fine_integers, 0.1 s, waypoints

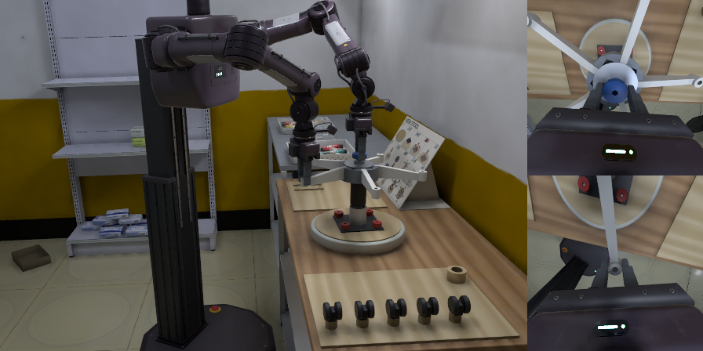R 415 -39 222, 0 -1 -100, 73 -68 0, 24. L 545 102 276, 0 0 -100, 43 -91 0, 44. Base. Camera 938 -1384 693, -42 86 -30, 90 43 -3
41526,-3851,22216,28761,12527,-41,2360,54485,10186,27603,30648,6840,4,4402,0,0,0

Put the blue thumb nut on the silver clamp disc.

41567,-3861,22269,28787,12581,105,2079,54591,10086,27524,31387,-916,-18,3420,17,38,-10
